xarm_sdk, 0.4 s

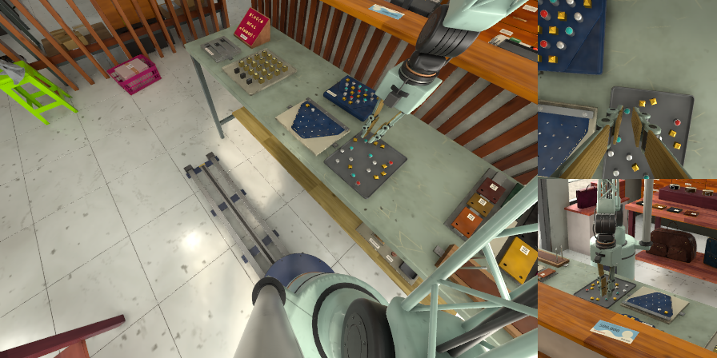R 644 151 910, 0 0 -100, -34 -94 0, 22. Camera 34 243 1457, 38 24 -89, 52 -85 0
arm.set_servo_cartesian([643.8, 151.4, 909.7, -179.9, 0.2, -20.0])
arm.set_gripper_position(106)

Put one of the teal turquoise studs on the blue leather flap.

arm.set_servo_cartesian([644.3, 152.8, 902.1, -180.1, 0.1, -20.1])
